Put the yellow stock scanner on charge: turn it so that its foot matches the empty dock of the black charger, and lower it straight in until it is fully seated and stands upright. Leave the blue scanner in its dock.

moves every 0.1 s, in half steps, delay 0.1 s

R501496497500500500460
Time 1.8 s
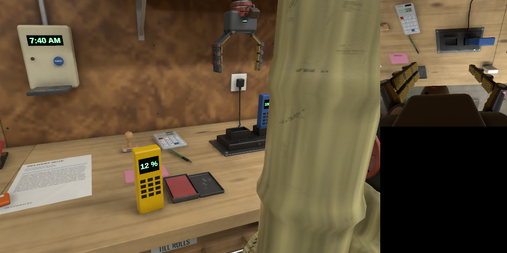C518 R537522452500600500595500532132e549428350

R496500491500504500460
R487504480500510500460
R470512458500520500500
R452520438500530500460
R441526421500538500460
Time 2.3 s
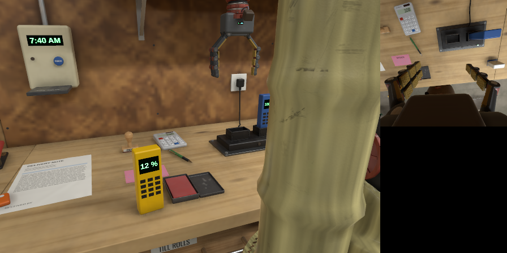C518 R531525445500600500598500518111e547426345

R436528417501542502460
R436526417501542502468
R436526417500542500500
R436524417498542501500
R435524415499542503500
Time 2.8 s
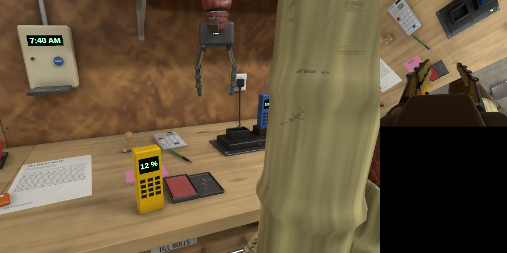C518 R513533423501600501598499479070e545423331

R435522415499544503500
R435520415499544503500
R435518415499542503500
R436516417499542503500
R436514417499544503500
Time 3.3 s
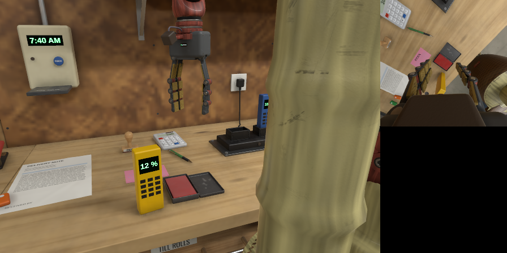C518 R495539400501600501582500442070e544422320

R435514415499544503500
R435512415499542503500
R437510419497542503500
R443510427497538503500
R453508440499530503500
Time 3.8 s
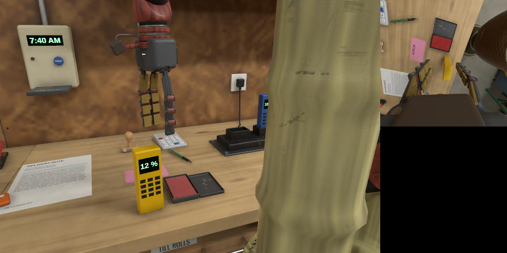C518 R477543379501600501553501415070e543422315

R467504456498522501500
R481500471496514502500
R491500484497508503500
hold
hold
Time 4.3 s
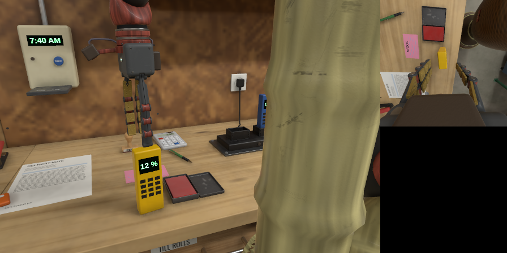C518 R472545372500600500543500409070e542422314

hold
R502496499
hold
R504492498
hold
hold
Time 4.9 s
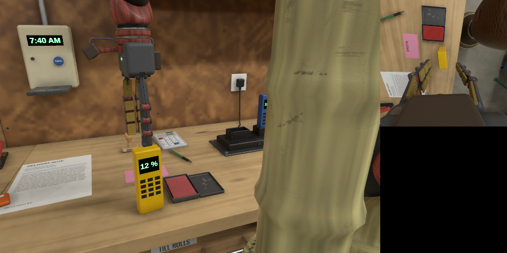C518 R472544372500600500543500410070e542422314

hold
hold
R505512502
R509528505500498500500
R511548506
R509558505500498500460
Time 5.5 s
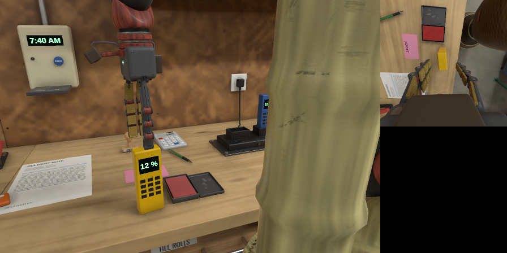C518 R472548373500600500543500410070e540423316

R507560501502498499460
R504550500502498499460
R504534498
R504520498501500502500
R504506498501500502460
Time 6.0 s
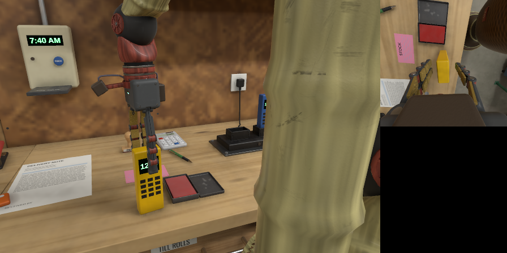C518 R473562374501600500545500410060e534426321

R504498498501500502460
R502496499500500500460
R502498499500500500461
hold
hold
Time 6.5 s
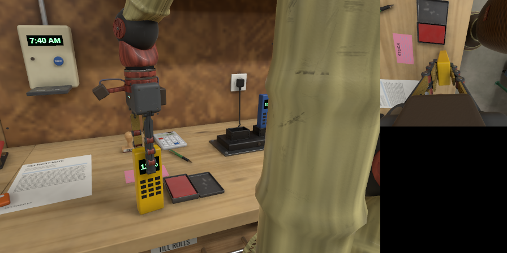C518 R473563374500600500545500410028e534426321

R502484499
R502468499
R503438501
R510416507500502500500
R522406525
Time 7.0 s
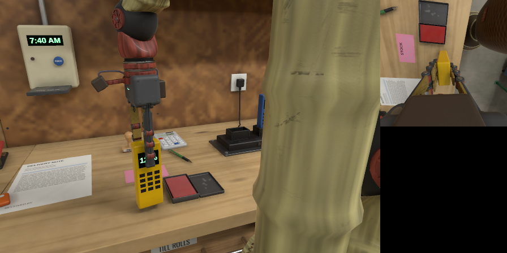C518 R473555374500600500544500410028e540423317

R535412544500502500500
R548436564500504500500
R558460579
R563482586499504498500
R565492587501504497500
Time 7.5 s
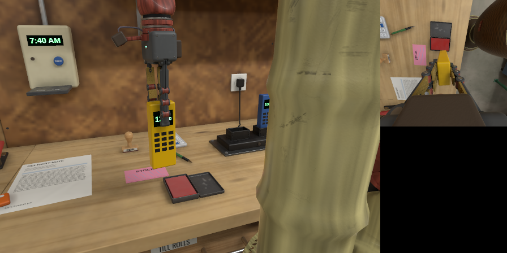C518 R484538389499600500542500409028e544422318

R568496588502504499500
R568496588502504499500
R569498585502504499500
R568498588
R566496589504504498500
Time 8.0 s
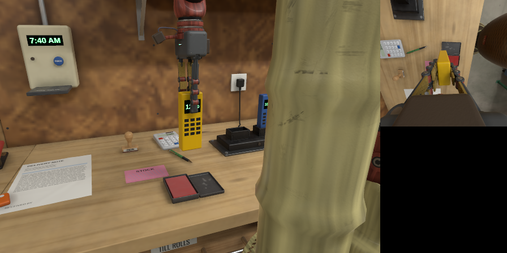C518 R501538413499600499539500408028e543423329

R568496588
R567498586501504497500
R567498586
R566498589502504499500
R568498588502504499500
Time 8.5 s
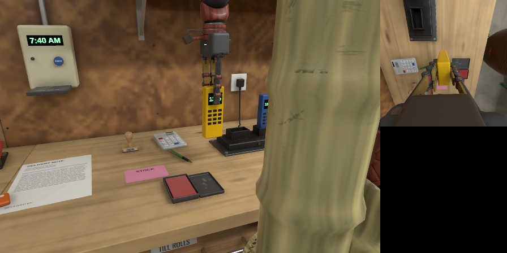C518 R518538436500600499536499407028e544428345

R568498588502504499500
R565498587502504499500
R564498583502504499500
R559502577
R551502565502502499500
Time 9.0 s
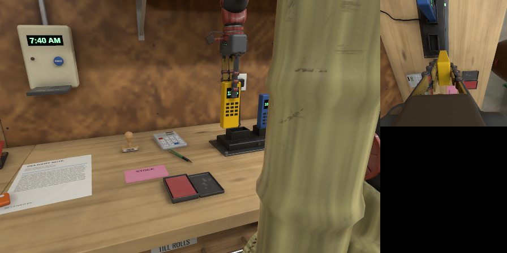C518 R535538459500600499533499405028e548435362

R540504550502502499500
R526502532
R514500518
R505498506
hold
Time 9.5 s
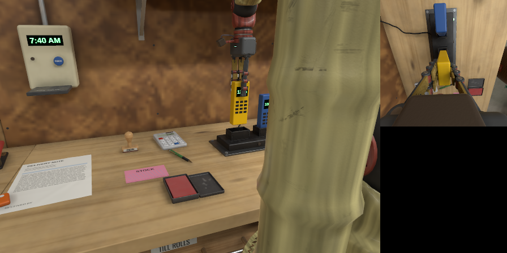C518 R543540470500600500532500405028e550439369

hold
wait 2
R501494497
R500494496
hold
hold
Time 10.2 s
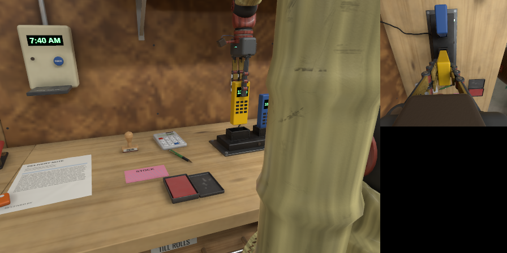C518 R543540470500600500532500405028e550439369

hold
R500502496
R499510494
R499516494
R498518496
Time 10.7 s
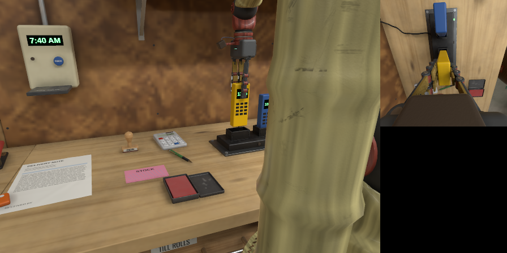C518 R543543469500600500532500405028e550440369

R498524496500498500500
R500528496
R500530496
R501528497
R499524498
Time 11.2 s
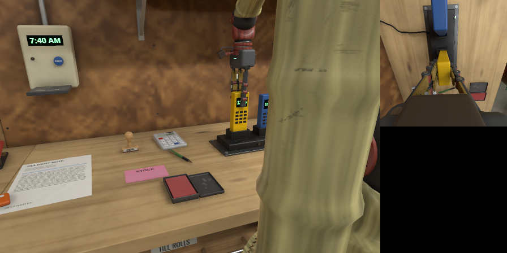C518 R543551469500600499532499405028e550442371

R499520498
R498510496
R500502496
hold
hold
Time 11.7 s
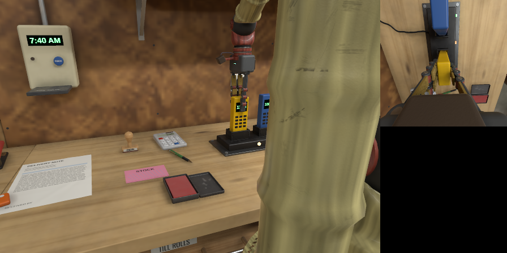C518 R543554469500600500532500405028e550443372

R500500496499500498540
R500498496500500500540
R500496496500500500540
R500496496500500500540
R501496497500500500540
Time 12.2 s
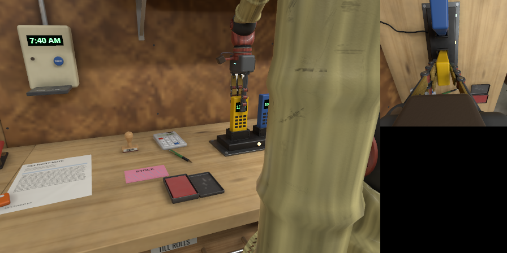C518 R543554469500600500532500405038e550443372

R501494497500500500540
R501486497500500500538
R499472498
R499448498
R500426496
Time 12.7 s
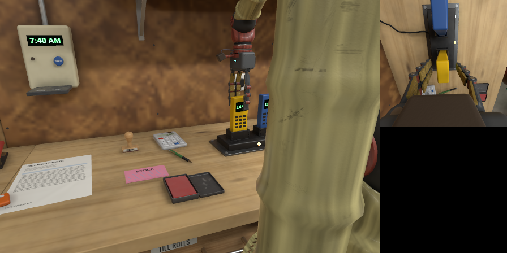C518 R543549469500600500532499405070e550441371

R502408484
R503406468
R504416446
R505434432
R504456441
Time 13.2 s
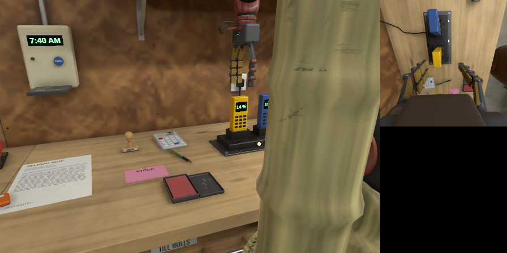C518 R544527459500600500533500405085e551431357

R502474460
R503490481
R502496495
hold
hold
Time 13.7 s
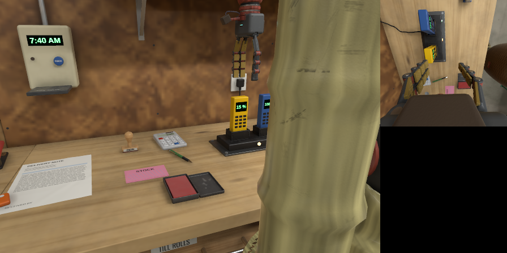C518 R544524454500600500533500405085e551429352

hold
R500496496
hold
R498498496
hold
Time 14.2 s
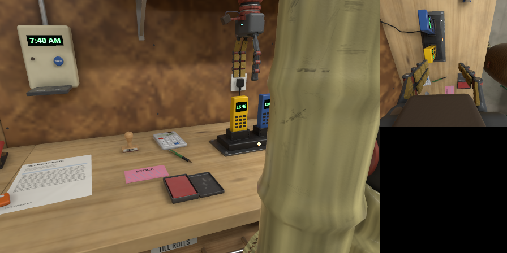C518 R544524454500600500533499405085e551429352

hold
hold
hold
hold
hold
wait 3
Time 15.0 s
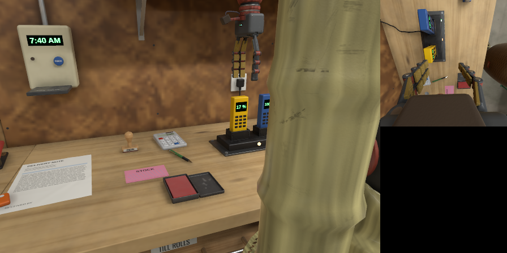C518 R544524454500600500533499405085e551429352

hold
hold
hold
hold
hold
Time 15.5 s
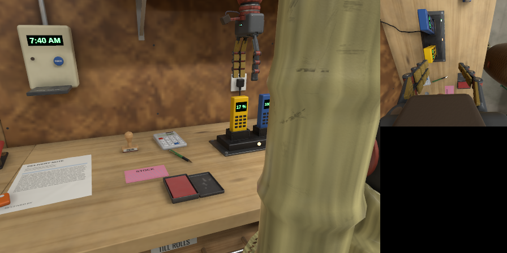C518 R544524454500600500533499405085e551429352

hold
hold
hold
hold
hold
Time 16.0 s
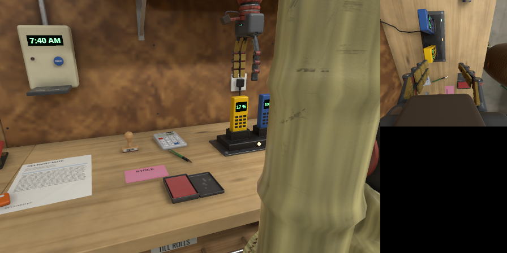C518 R544524454500600500533499405085e551429352

done
